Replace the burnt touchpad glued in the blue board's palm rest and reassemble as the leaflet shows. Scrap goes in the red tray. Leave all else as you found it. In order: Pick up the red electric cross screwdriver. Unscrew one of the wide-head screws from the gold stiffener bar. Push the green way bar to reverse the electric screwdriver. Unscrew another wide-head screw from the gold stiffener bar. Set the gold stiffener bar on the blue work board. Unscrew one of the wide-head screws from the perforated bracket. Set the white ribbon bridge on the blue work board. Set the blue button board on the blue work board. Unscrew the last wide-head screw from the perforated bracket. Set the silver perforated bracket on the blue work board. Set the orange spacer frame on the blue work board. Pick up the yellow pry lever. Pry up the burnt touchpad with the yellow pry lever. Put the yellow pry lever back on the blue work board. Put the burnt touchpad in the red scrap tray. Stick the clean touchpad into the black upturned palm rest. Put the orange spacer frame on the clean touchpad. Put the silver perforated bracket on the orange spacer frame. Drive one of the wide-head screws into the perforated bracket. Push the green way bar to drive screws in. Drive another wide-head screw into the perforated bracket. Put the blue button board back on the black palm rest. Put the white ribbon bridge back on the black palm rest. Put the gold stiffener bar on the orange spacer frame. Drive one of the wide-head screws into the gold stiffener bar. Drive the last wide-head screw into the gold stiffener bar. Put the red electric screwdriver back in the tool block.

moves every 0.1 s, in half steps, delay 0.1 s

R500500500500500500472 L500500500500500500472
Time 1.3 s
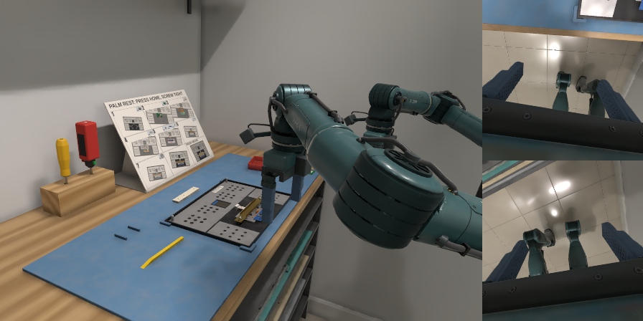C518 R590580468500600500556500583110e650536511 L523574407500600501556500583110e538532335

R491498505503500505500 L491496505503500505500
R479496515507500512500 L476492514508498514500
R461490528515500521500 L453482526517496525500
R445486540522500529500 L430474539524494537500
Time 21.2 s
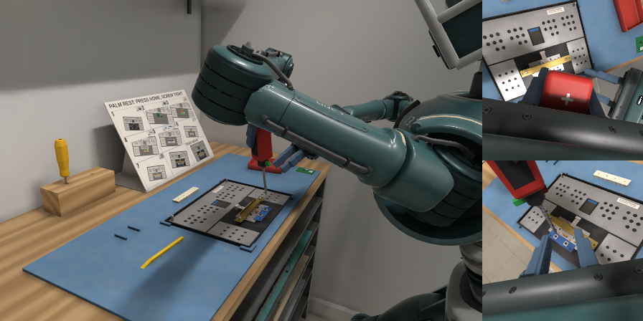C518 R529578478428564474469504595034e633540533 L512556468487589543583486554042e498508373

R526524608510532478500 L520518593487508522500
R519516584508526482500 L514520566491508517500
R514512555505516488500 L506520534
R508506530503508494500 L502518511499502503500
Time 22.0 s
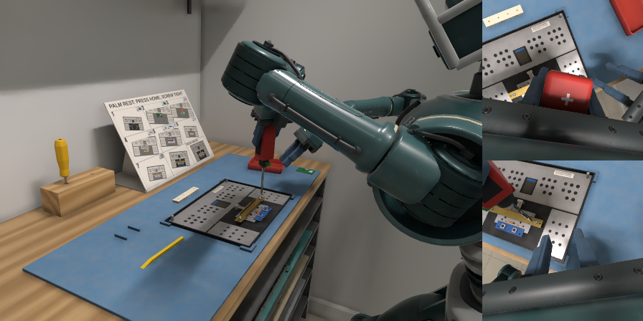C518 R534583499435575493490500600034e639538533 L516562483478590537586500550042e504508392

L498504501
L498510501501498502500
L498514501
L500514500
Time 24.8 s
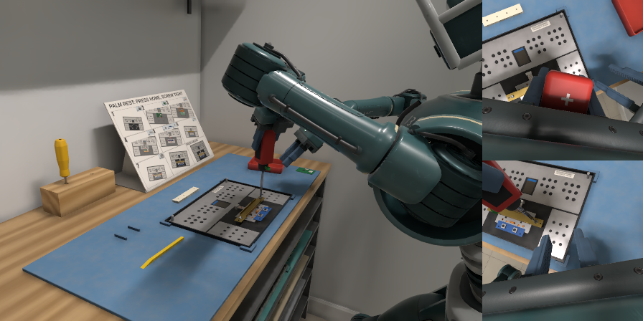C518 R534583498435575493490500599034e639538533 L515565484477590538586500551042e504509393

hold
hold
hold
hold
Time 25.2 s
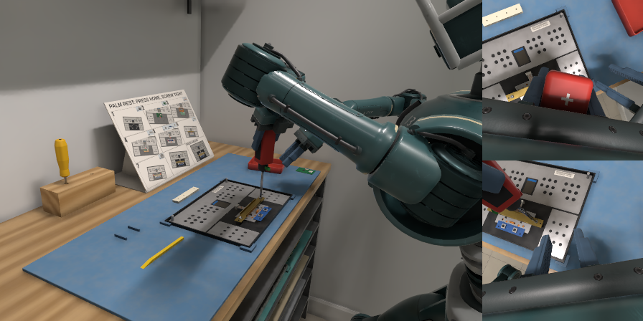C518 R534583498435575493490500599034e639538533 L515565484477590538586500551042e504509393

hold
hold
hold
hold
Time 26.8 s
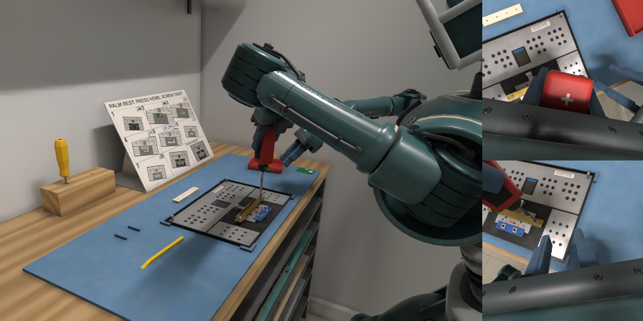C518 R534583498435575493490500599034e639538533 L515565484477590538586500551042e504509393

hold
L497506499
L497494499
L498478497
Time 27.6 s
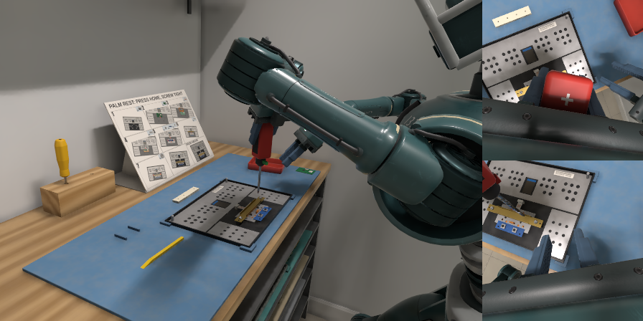C518 R534583499435575493490500599034e639538533 L511559474477590538586500551042e501506382

L449494391e474506385
L457504407e481514402
L468510431e489514427
L483516464e495512464
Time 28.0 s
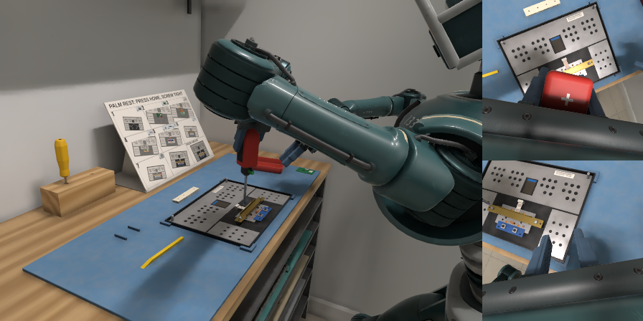C518 R534583499435575493490500599034e639538533 L502559455478590538586500551042e497509361

L495516487e497508488
L501512497e499504498
hold
hold
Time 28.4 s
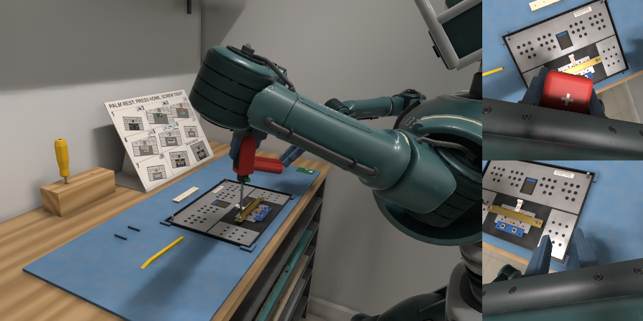C518 R534583499435575493490500599034e639538533 L501562453477590538586500551042e497510360

hold
L500506500
L500514500
L500518500500502500500
L500516500
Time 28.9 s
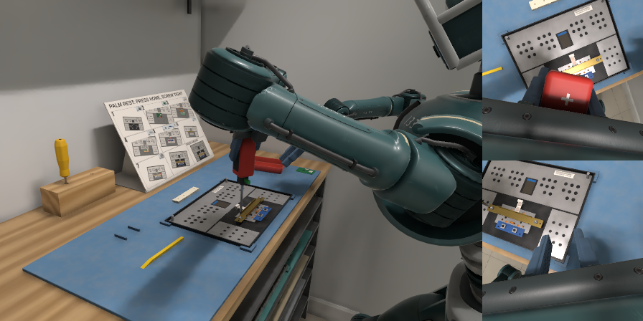C518 R534583499435575493490500599034e639538533 L501564453478590538586500551042e496511360

L502516499
L500514500
L500516500
hold
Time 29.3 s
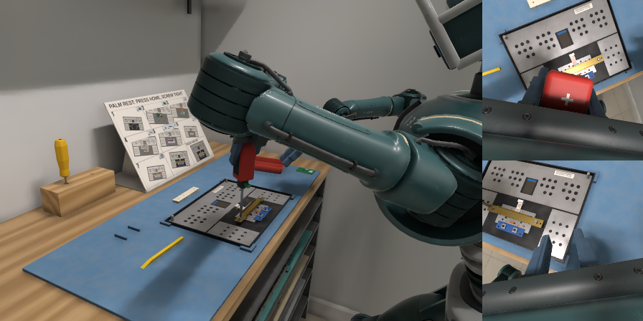C518 R534583498435575493490500599034e639538533 L501565453478590538587500550042e496512360

hold
hold
hold
hold
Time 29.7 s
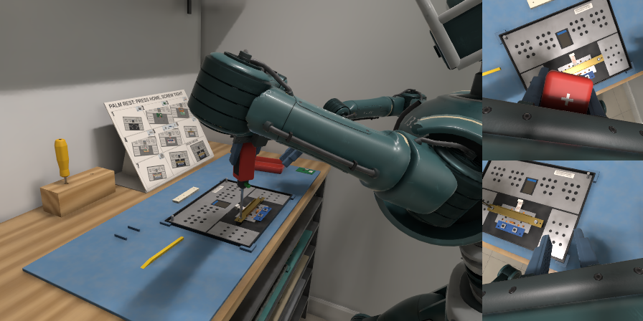C518 R534583498435575493490500599034e639538533 L501565453477590538587501550042e496512360

L497518499
L497520499
hold
L498520501
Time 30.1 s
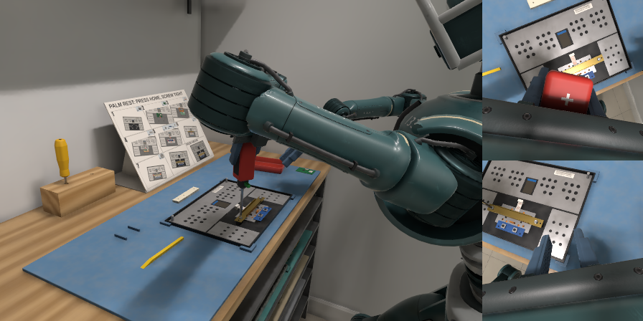C518 R534583498435575493490500599034e639538533 L501565453477590538587500550042e496512360

hold
hold
hold
L498520501
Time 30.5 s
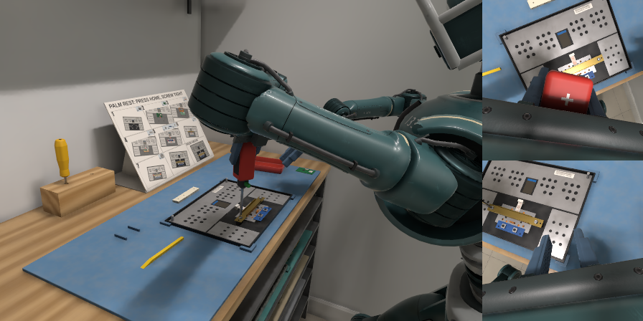C518 R534583498435575493490500599034e639538533 L501565453477590538587501550042e496512360

hold
L497520499
hold
L498518501
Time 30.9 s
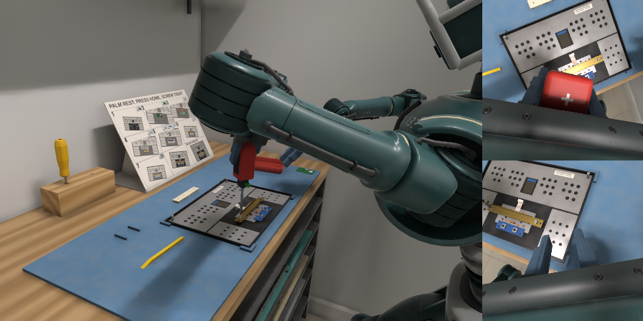C518 R534583498435575493490500599034e639538533 L501565453477590538587500550042e496512360

hold
hold
hold
hold
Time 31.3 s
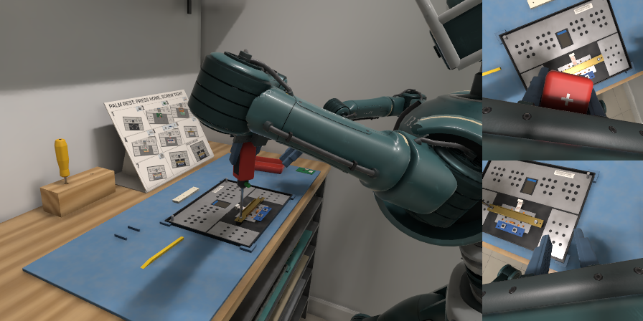C518 R534583499435575493490500599034e639538533 L501565453477590538587501550042e496512360

L497516499
hold
hold
hold
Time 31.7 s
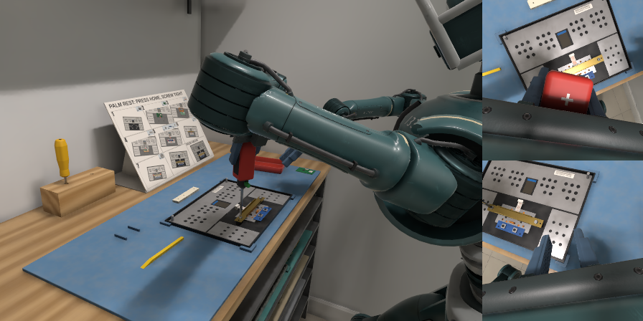C518 R534583498435575493490500599034e639538533 L501565453478590538587500550042e496512360

hold
hold
hold
hold
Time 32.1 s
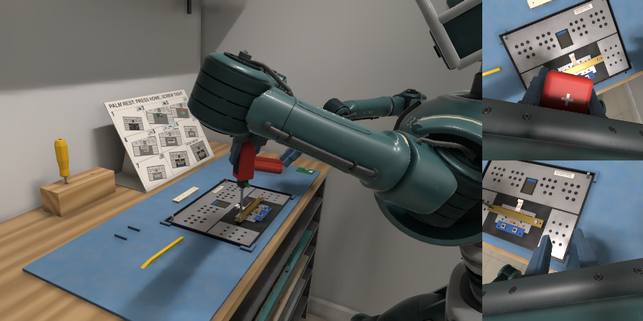C518 R534583498435575493490500599034e639538533 L501565453478590538587500550042e496512360

hold
hold
hold
hold
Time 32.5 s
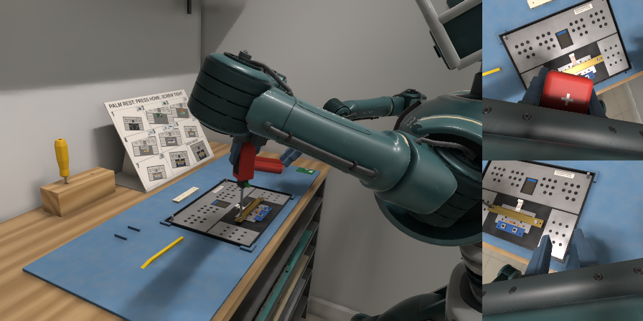C518 R534583499435575493490500599034e639538533 L501565453478590538587500550042e496512360

hold
hold
hold
hold
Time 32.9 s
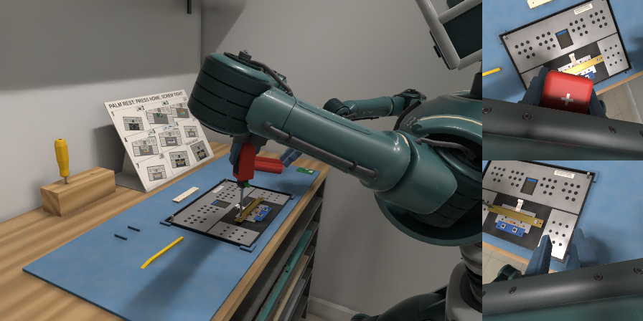C518 R534583498435575493490500599034e639538533 L501565453478590538587500550042e496512360

hold
hold
hold
hold
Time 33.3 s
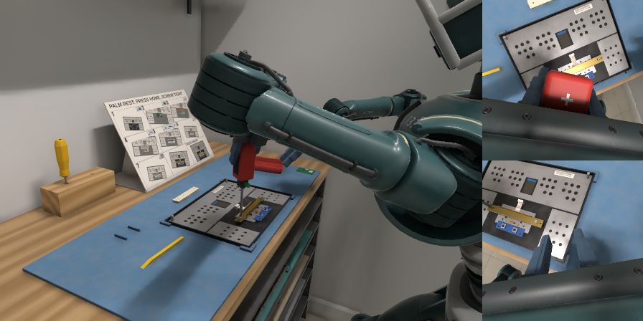C518 R534583498435575493490500599034e639538533 L501565453478590538587500550042e496512360

hold
hold
hold
hold
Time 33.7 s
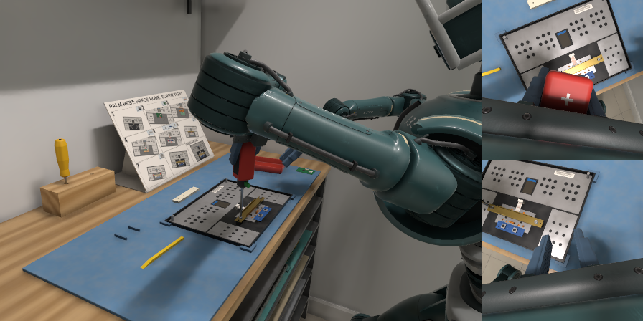C518 R534583499435575493490500599034e639538533 L501565453478590538587500550042e496512360

hold
hold
hold
hold
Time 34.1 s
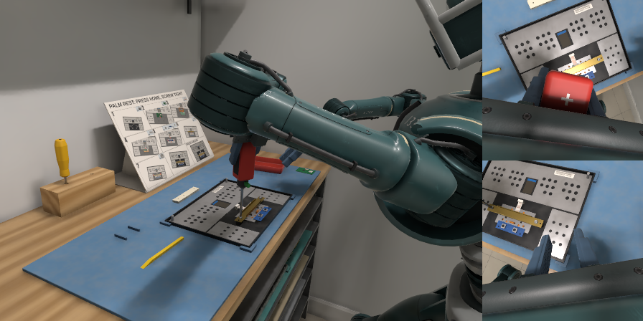C518 R534583499435575493490500599034e639538533 L501565453478590538587500550042e496512360

hold
hold
hold
hold
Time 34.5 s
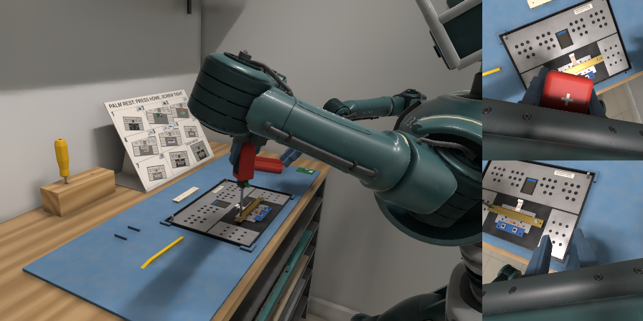C518 R534583498435575493490500599034e639538533 L501565453478590538587500550042e496512360

R492504495496512498500 L500506500
R485506486490526494500e463494501 L500494500
R476510472484544489500e433490500 L498478501
R470512462479560484500 L496458498
